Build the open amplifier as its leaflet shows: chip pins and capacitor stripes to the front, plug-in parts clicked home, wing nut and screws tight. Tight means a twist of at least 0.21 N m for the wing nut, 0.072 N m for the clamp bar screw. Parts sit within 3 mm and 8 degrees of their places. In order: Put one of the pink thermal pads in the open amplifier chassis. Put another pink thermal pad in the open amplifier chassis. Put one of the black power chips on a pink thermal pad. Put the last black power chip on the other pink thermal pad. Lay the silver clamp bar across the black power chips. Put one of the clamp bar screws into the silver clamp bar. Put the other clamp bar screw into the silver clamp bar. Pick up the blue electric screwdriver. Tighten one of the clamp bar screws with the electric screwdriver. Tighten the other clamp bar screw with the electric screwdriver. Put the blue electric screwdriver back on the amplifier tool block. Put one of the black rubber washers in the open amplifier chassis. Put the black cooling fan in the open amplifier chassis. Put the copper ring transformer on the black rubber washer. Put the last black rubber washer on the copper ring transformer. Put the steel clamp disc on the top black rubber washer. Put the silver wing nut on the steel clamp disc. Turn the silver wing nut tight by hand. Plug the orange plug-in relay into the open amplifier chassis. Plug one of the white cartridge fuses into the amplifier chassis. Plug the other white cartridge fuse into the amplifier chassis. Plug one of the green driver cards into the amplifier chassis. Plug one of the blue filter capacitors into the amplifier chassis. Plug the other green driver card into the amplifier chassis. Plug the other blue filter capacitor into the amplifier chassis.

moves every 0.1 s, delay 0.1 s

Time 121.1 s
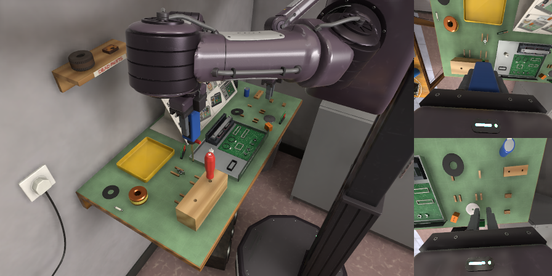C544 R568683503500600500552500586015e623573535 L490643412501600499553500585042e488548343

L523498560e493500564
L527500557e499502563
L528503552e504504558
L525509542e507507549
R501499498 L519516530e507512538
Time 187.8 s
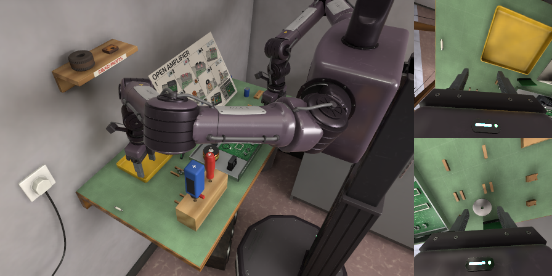C544 R569699491501600500567500574066e617597536 L452683406500600500534500594066e487586347

Re497499500
hold
R500499499
hold
hold
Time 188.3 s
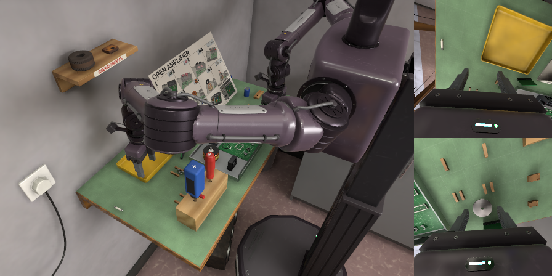C544 R569699490500600500567500574066e617598536 L452683406500600500534500594066e487585347

hold
hold
R501500499
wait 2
R500506499
R499512499500500500477
R500509500e498509501
Re501505500
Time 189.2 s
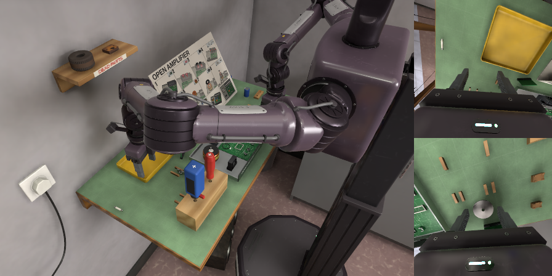C544 R568702490501600500567500574066e615599536 L452683406500600500534500594066e487585347

R502500500
hold
hold
hold
R500500499500500501490
hold
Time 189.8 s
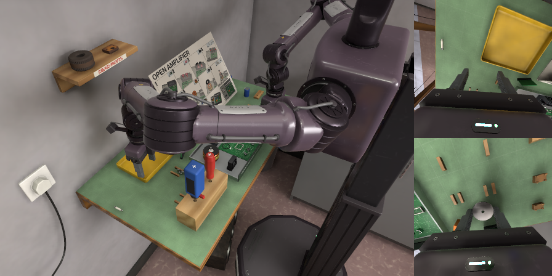C544 R568703490500600500567500574049e616601536 L452683406500600500534500594066e487585347

hold
R501500500
hold
hold
R502487500
R501474499
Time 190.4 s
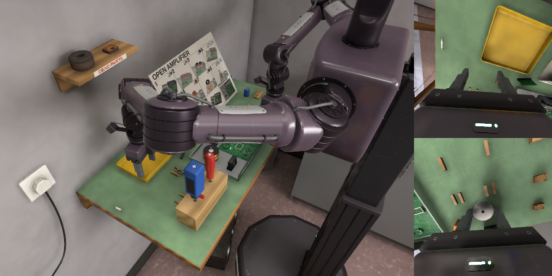C544 R568703490500600500567500574049e616601536 L452683406500600500534500594066e487585347

R494465493
R486462485500501499500
R475469476
R465481468500501500500e439481488
R459491461500502500500e429478479
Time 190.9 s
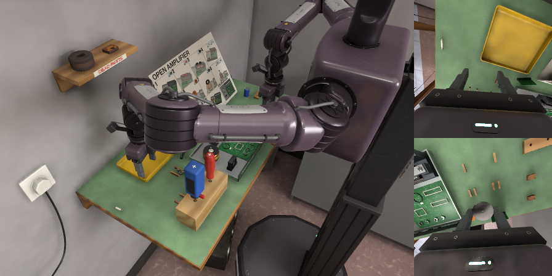C544 R562686485500600500568500574049e609594535 L452683406500600500534500594066e487585347

R456496457500502500500e429484471
R455499455500502500500e435494466
R455500455499502501500e443491460
R455499455499502501500e450491457
R455499457500502501500e456497455
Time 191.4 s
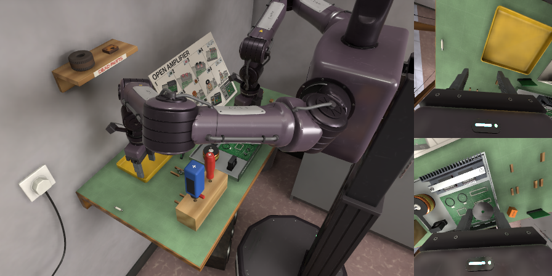C544 R537684462501600500570499571049e572586520 L452683406500600500534500594066e487585347

R456500458
R457499459500501501500
R463500465
R471502471
R480505480
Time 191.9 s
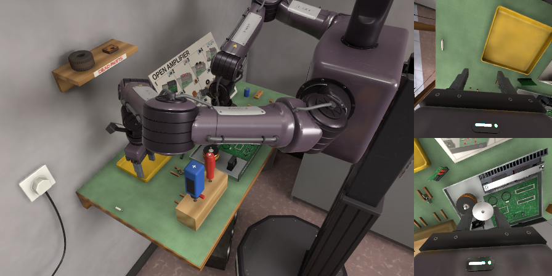C544 R512684440501600501572499569049e551587496 L452683406500600500534500594066e487585347

R487507488
R494505495
hold
hold
hold
